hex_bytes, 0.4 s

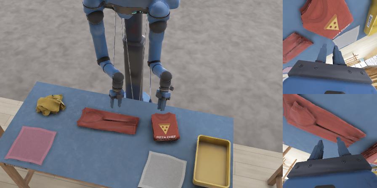R -161 1548 1187, -11 93 -35, 90 25 36, 45. L 154 1491 1122, -12 82 -56, 58 -39 -71, 23. Base. Camera 1691, 1 77 64, 100 -1 0

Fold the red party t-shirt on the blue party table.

6279F7923711970AD88608B88D080886E8745B3C14800800800
